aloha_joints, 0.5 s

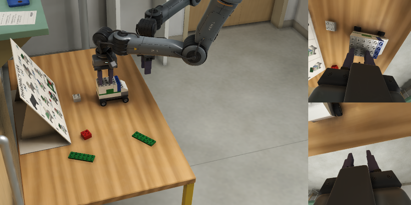R joints -19 11 -31 113 -21 -91 55, 245 -81 81, 0 0 -100, -2 -100 0, 41. L joints 12 -7 -27 81 -11 -95 -53, 452 8 112, 0 0 -100, -100 2 0, 33. Torso joints 518. Base. Camera 751 1492 1183, -26 -74 -62, -95 31 3
[0.206, -0.127, -0.466, 1.419, -0.187, -1.660, -0.922, 0.36, -0.323, 0.199, -0.547, 1.966, -0.361, -1.591, 0.959, 0.44, 0.518, 0.000, 0.000, 0.000]

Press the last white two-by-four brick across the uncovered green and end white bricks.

[0.223, -0.133, -0.462, 1.413, -0.190, -1.672, -0.923, 0.36, -0.324, 0.198, -0.545, 1.969, -0.361, -1.594, 0.958, 0.44, 0.518, 0.000, 0.000, 0.000]
